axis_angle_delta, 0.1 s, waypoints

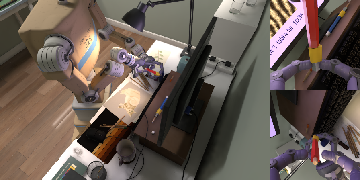R 410 -77 246, 65 26 -72, -76 16 -63, 24, tips 0 -21 130, 0 20 131. L 476 -57 178, 62 -78 -13, -60 -35 -72, 9, tips 0 14 130, 0 -11 131. Base. Camera 373 -811 1020, -4 61 -79, 100 3 -3

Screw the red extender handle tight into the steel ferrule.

right position: 0.0 -0.1 0.1; rotation: -0.43 0.73 0.53 0.1; gripper: 2.4; thumb: 0.0 0.1 0.0; index: 0.0 0.0 0.0
left position: 0.0 -0.1 0.0; rotation: 0.43 0.78 0.45 0.5; gripper: 0.0; thumb: 0.0 -2.1 -1.5; index: 0.0 3.4 -3.5
base: 0.0 0.0 0.0
